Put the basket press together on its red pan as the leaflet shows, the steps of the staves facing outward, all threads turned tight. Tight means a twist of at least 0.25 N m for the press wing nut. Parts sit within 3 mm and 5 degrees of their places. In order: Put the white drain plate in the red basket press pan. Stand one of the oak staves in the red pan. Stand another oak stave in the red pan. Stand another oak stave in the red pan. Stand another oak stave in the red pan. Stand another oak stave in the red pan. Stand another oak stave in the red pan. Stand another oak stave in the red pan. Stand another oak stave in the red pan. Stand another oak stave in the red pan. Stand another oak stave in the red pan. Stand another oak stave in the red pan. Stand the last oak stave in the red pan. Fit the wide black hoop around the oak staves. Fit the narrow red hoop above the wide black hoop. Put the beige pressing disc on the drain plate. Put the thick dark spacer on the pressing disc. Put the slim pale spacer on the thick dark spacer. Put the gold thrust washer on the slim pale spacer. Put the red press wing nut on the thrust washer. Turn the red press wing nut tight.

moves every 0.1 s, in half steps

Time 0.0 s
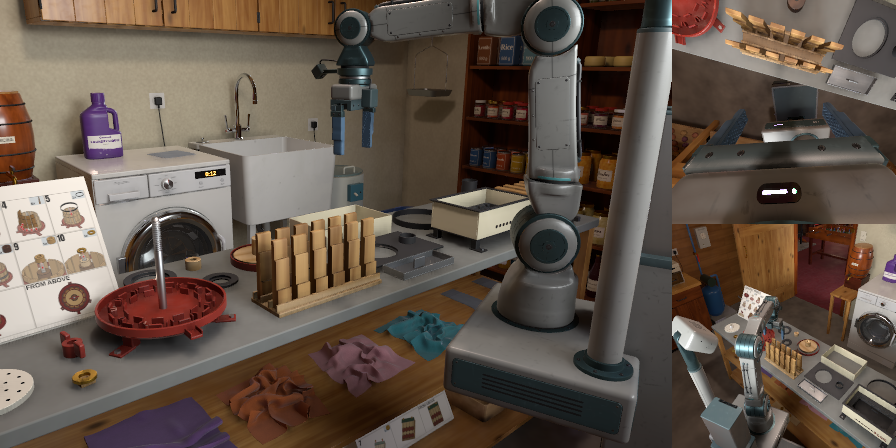C515 R511536527500600500550501587110e595477501

hold
B499500503
B497500510
B495500521
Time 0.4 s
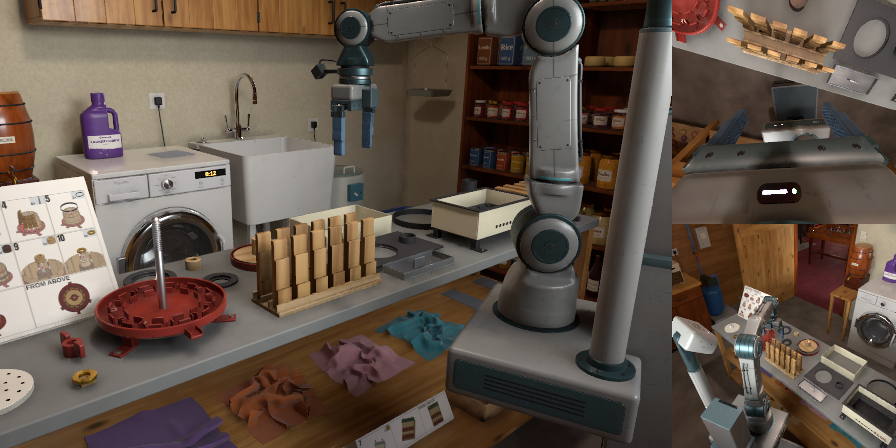C515 R511536525500600499549501587110e595477500

B492500532
R499500498 B490500542
B488499550
B485499558
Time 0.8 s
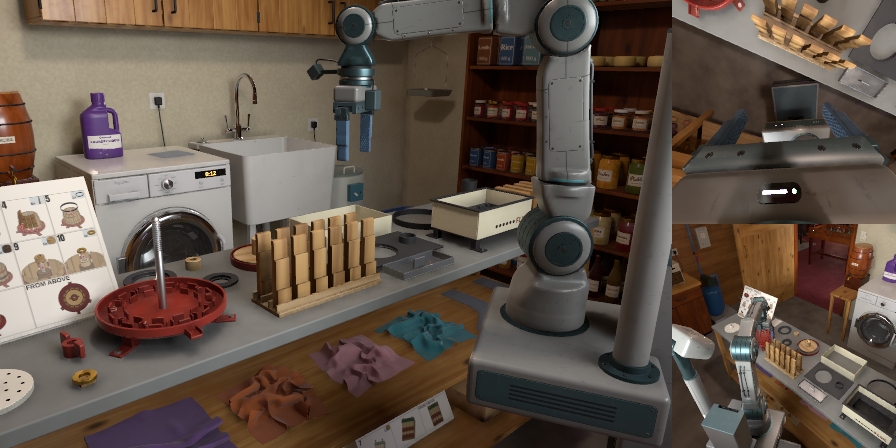C515 R511536508500600499537501593110e598477496

R502500499 B483499564
B482499569
B481499574
R499500498 B481498577
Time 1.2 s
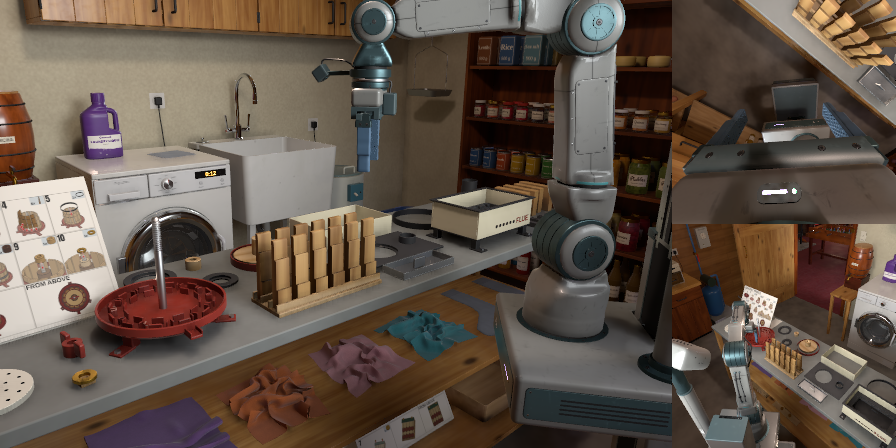C515 R517536482500600499516501599110e605477489

B480498580
B480498580
B480498578
B480498576
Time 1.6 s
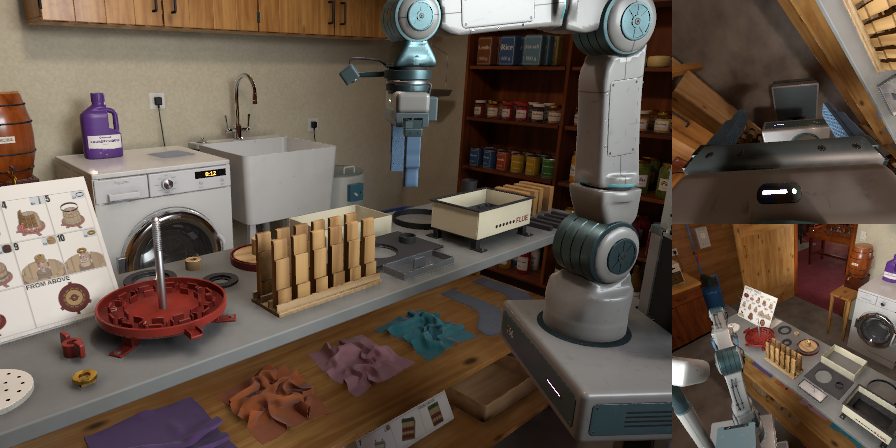C515 R530536455500600500492500600110e613477483

B481498572
B483499567
R499500503 B484499560
B486499554
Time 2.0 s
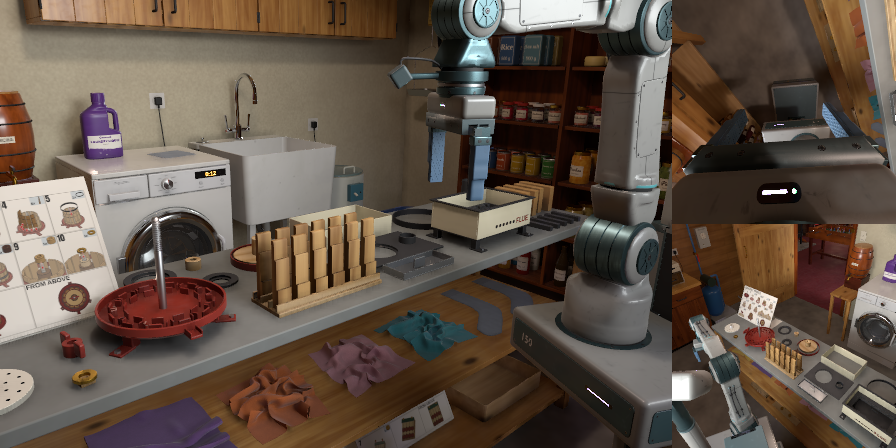C515 R546536436500600500472500596110e622477480

B488499547
B490499538
R498500501 B493499528
B496499518
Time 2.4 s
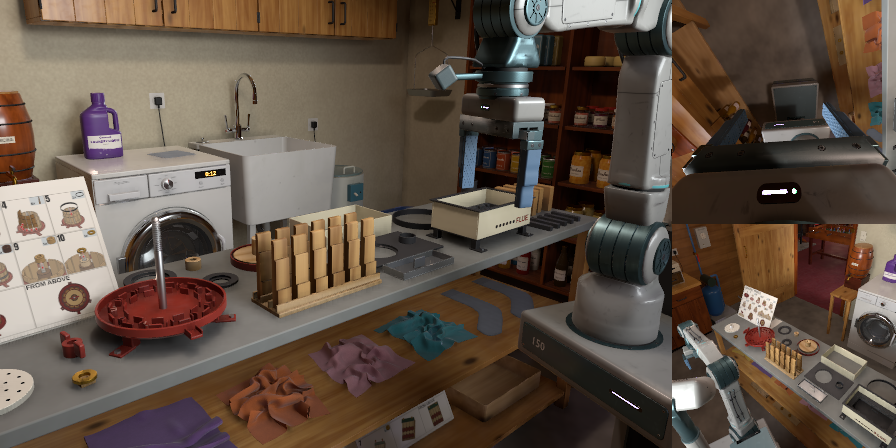C515 R556536427500600500462500592110e627477478

B498499509
R498500501 B505499504
B517500505
B530500511
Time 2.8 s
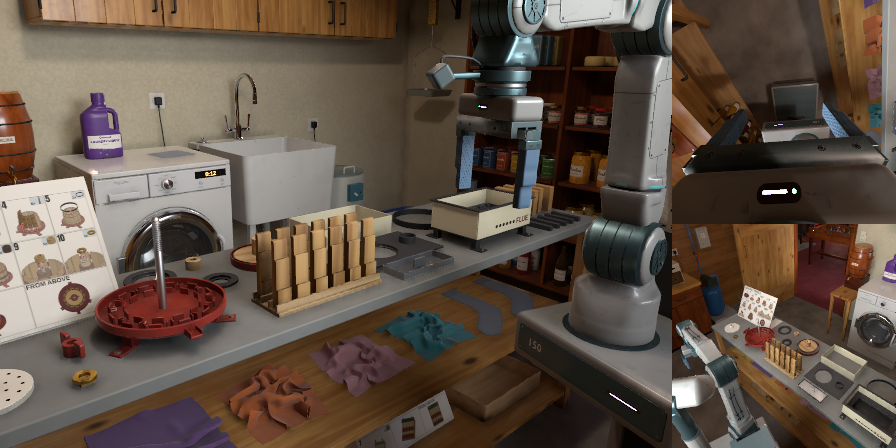C515 R552536425500600499461501592110e625477477

B542500517
B551501521
B558501523
B561501523
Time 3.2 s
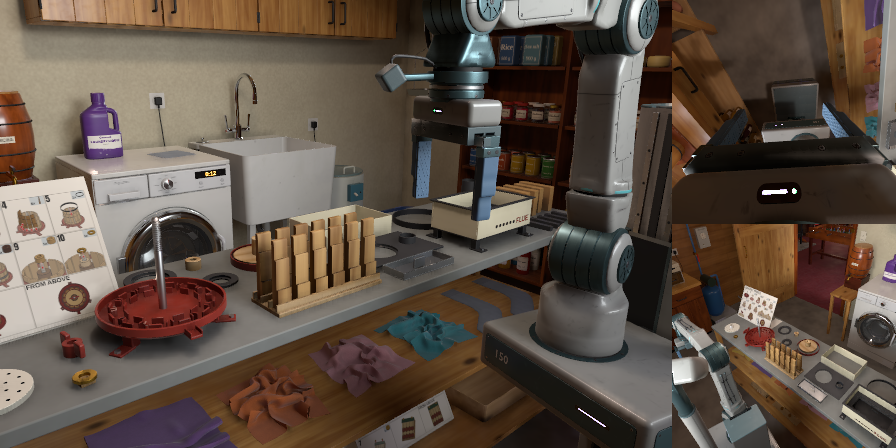C515 R535536411500600499456501590110e606477468

B561501522
B558502522
B552502519
B543501515
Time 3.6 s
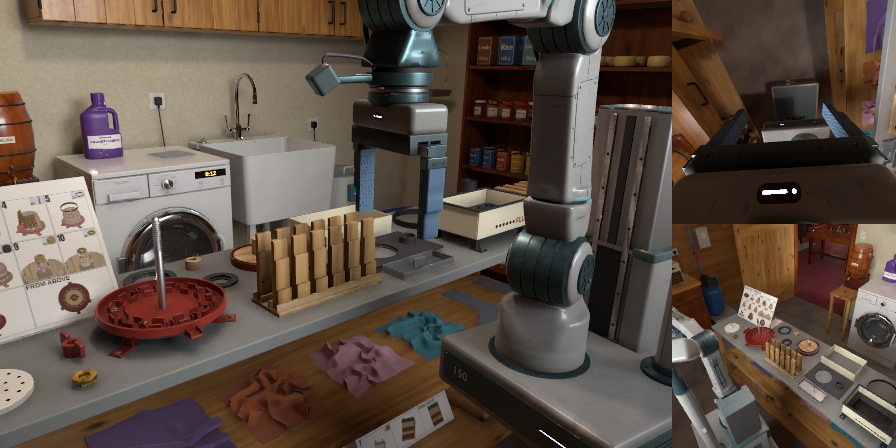C515 R517536394500600500451501587110e584477455

B531501509
B518501506
B506501500
B500501491
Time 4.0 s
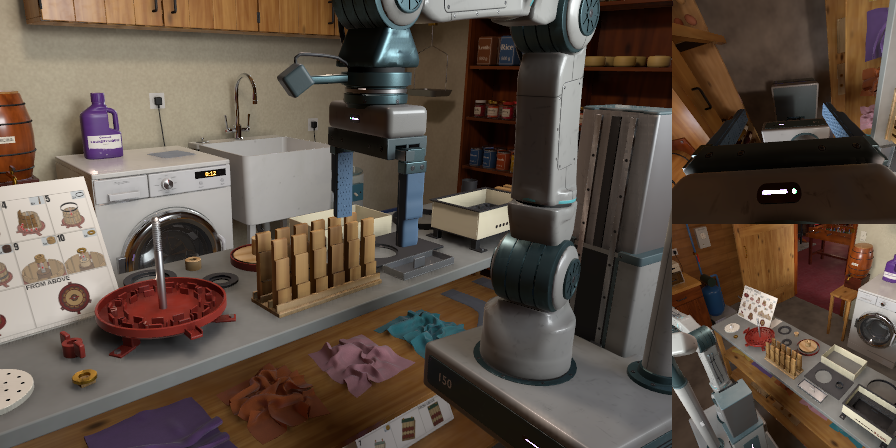C515 R512536389500600500450500586110e577477450

B500501481
B502501470
R497502502 B503501461
B503501453
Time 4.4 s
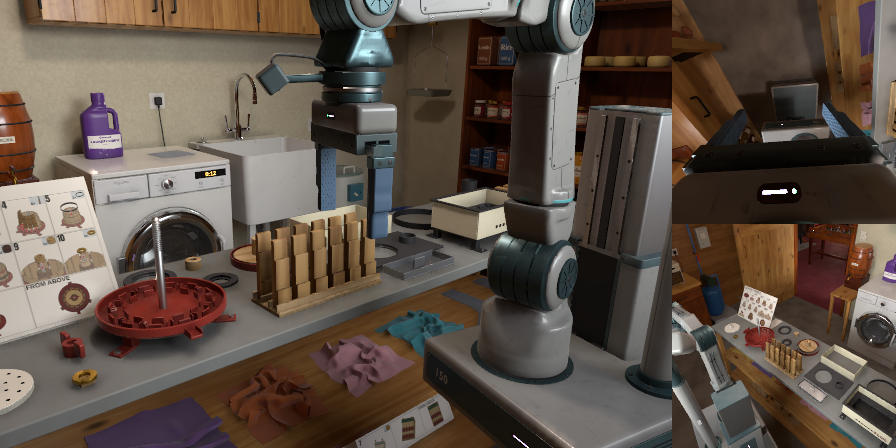C515 R505536398500600500458500591110e575477451

B503501445
B504500438
B504500433
B505500428
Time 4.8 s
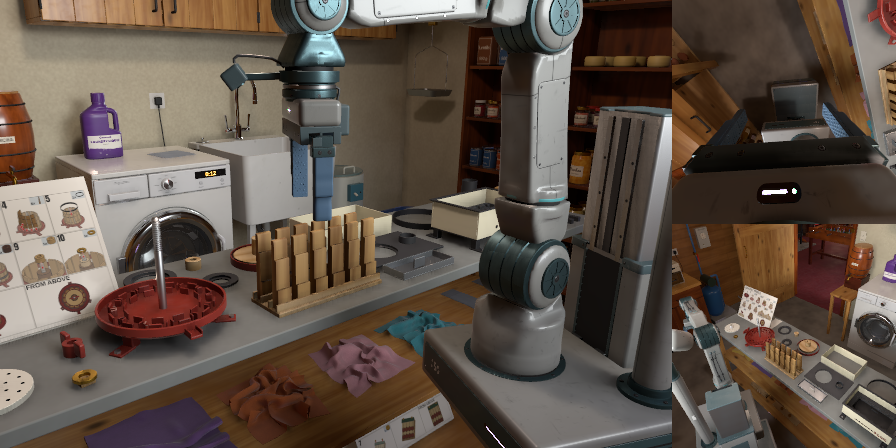C515 R493536415500600500476500597110e572477454

B505500423
R498500501 B505500420
B505500419
B506500419
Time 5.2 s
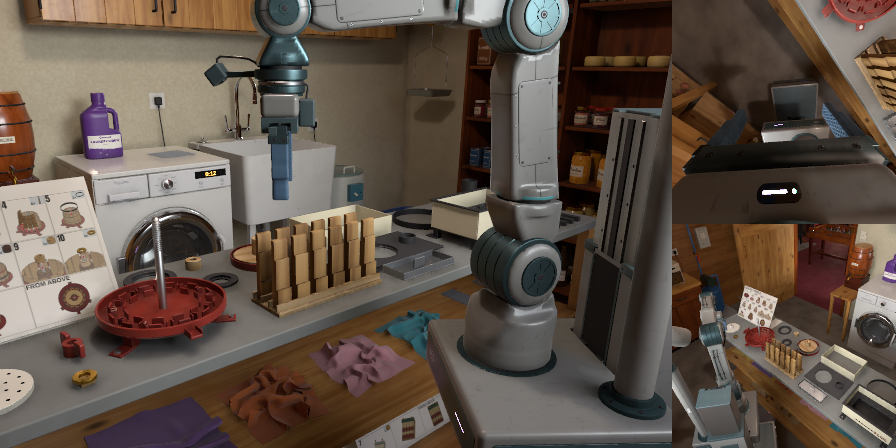C515 R483536440500600499499501600110e569477459

B506500419
B505500421
B505500425
B505500431
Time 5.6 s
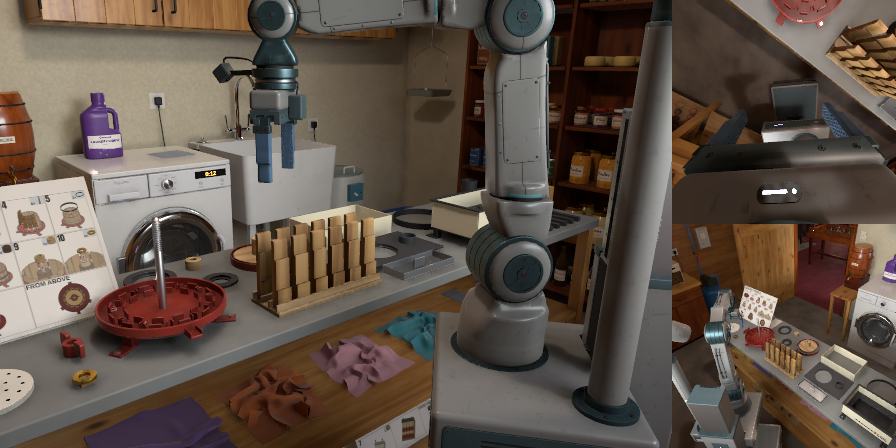C515 R479536466500600499522501597110e567477464

B504500437
B504500444
B503500452
R499500498 B503501461
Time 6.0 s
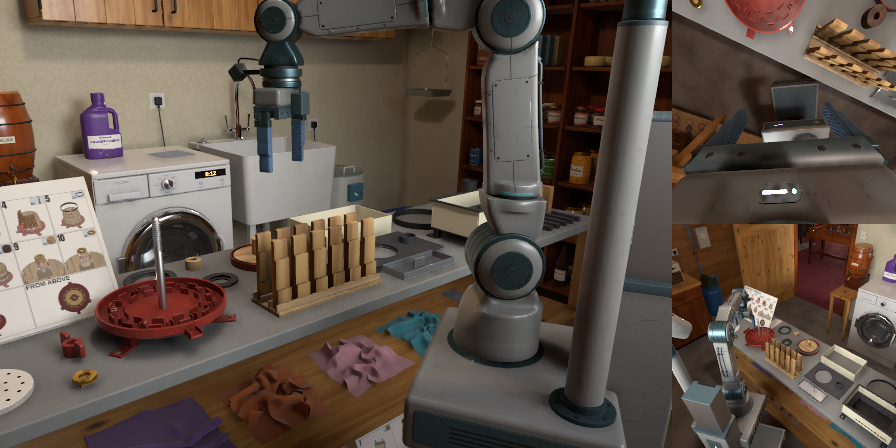C515 R479536484500600499538501593110e566477469

B502501470
B502501480
B501501490
R499500498 B502501494
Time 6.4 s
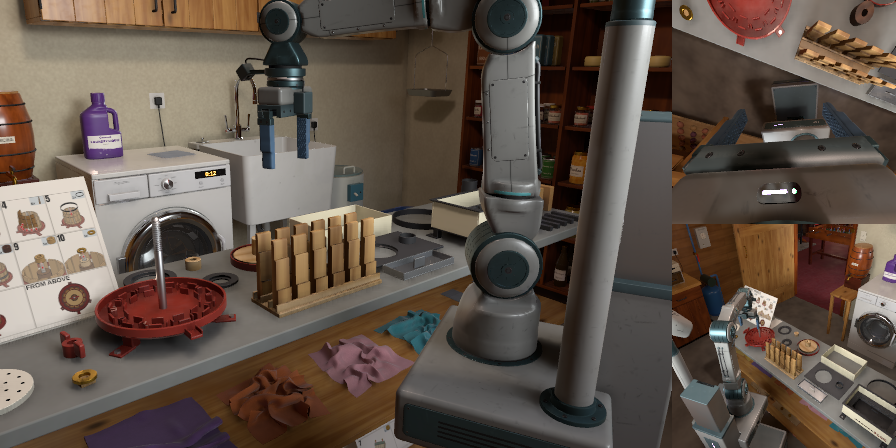C515 R480536490500600499543501590110e566477470

B506501485
B512500469
R500500504 B518500451
R500500504 B522499438
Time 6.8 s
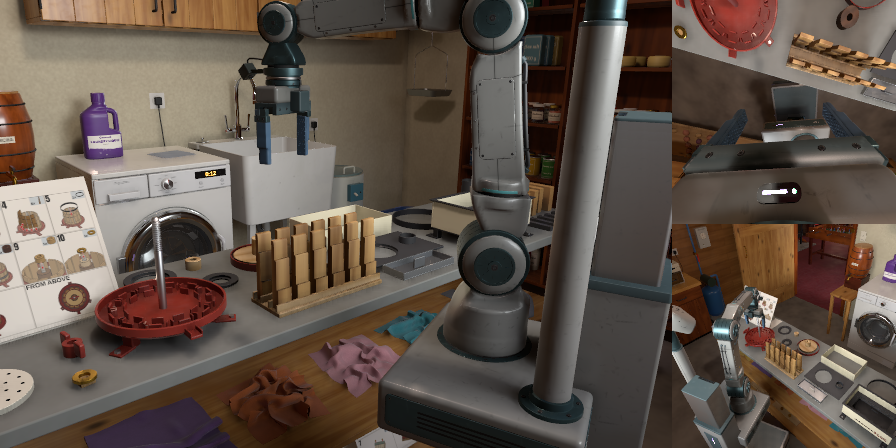C515 R478536502500600500551500586110e563477474

B525499428
B527498423
R501500502 B527498423
B526498426
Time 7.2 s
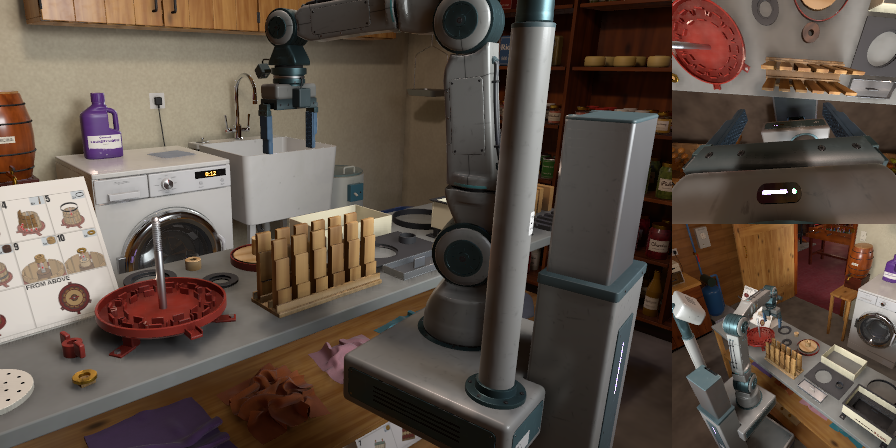C515 R478536527500600500566500575110e556477484

B523498434
B519499446
B514499461
B508499478
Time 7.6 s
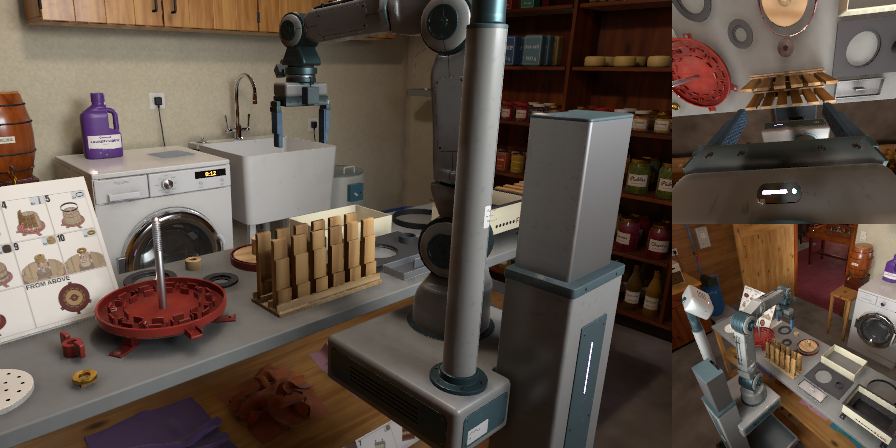C515 R483536548500600499578501563110e552477493

R498500497
hold
hold
hold
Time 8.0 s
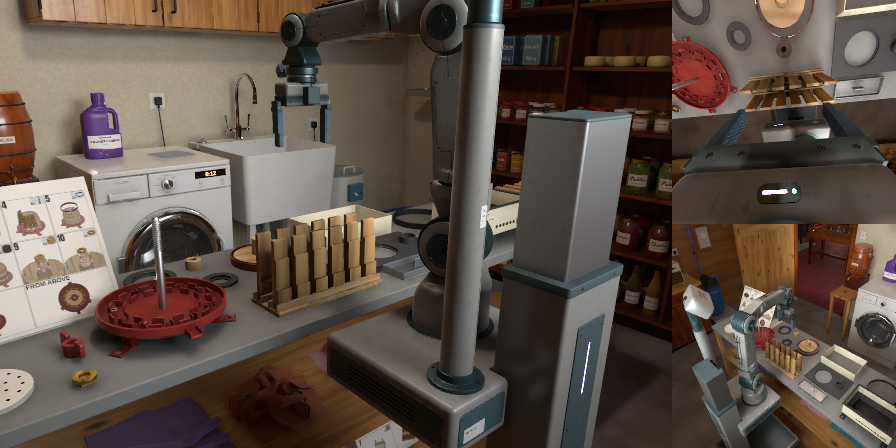C515 R483536549500600500578501563110e552477494

hold
hold
hold
hold
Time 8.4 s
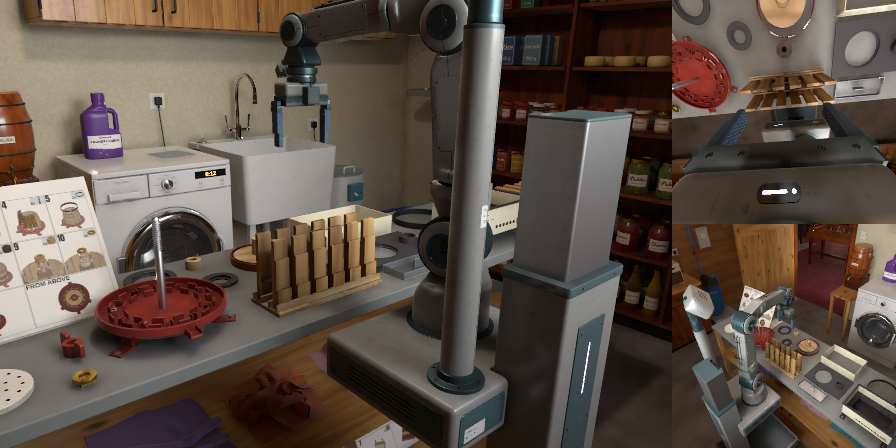C515 R483536548500600500578501563110e552477494

R494504490499492498460 B500500500
R487512478496482498460
R473522458494468494461
R460530440493452492500
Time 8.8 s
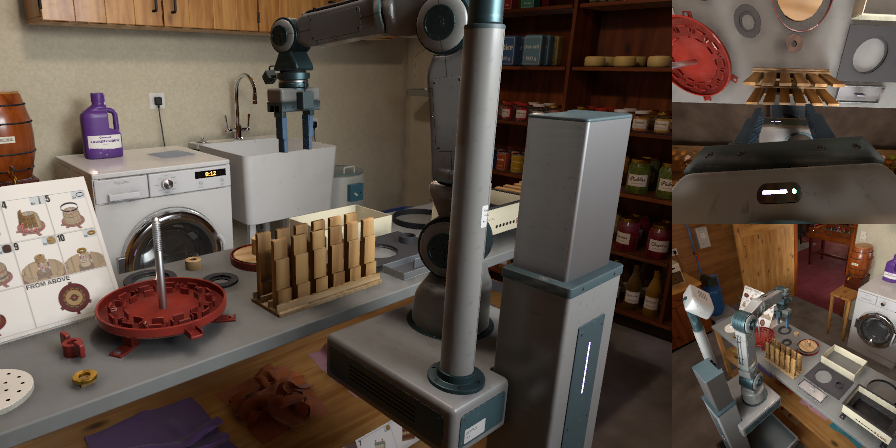C515 R479540542503600497565500576060e550477494

R447538422493438488500
R442544414494432485500
R439548413493428483500
R437548414495426484500
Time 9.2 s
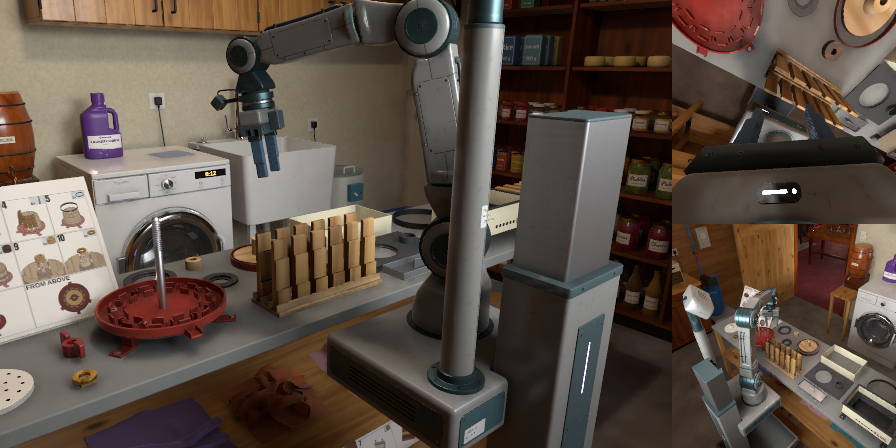C515 R466550523516599497517500598060e541479496

R434548416499426482500
R432546417501426483500
R430546421503426485500
R429546423505426485500
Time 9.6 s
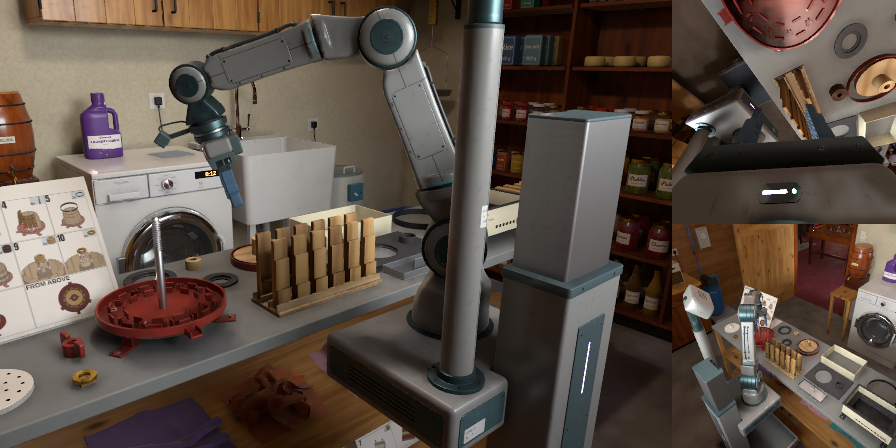C515 R451560505527596511461500592060e524484497

R427548424508426486500
R424548426511426487500
R421546428512426488500
R418546428514426489500
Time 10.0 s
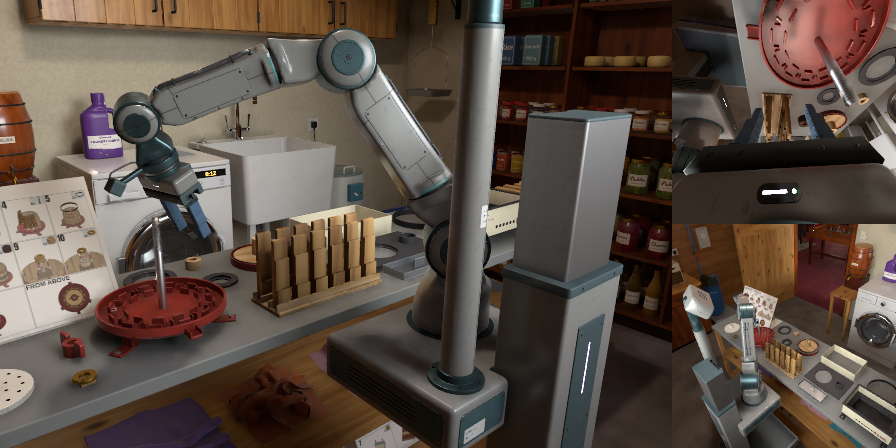C515 R434570489524591534418500557060e505493491

R414546430517426493500
R412546429516424495500
R408544431517424497500
R406544432519426500500
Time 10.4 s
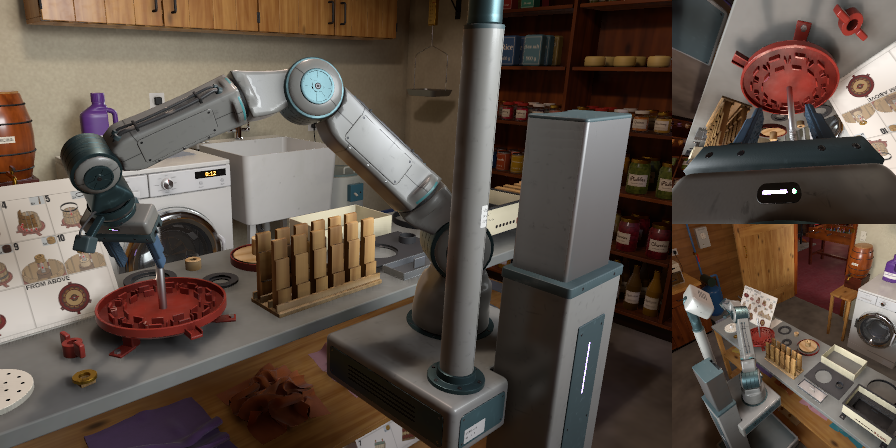C515 R417579475506586551401501510060e491505481

R404546431516426504500
R404544431516424504500
R401544431516424507500
R397544428515424510500
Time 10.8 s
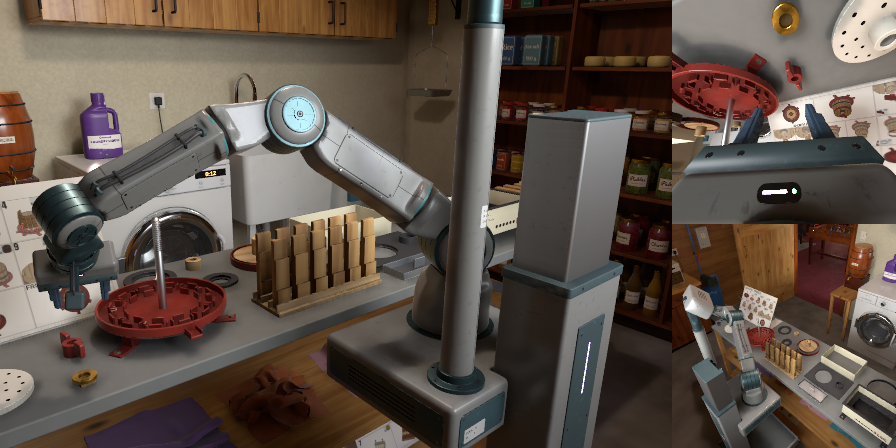C515 R394591457468577555414501449060e483516471

R397542428513424513500
R398542430511426514500
R403540434509430515500
R412536438506434515500
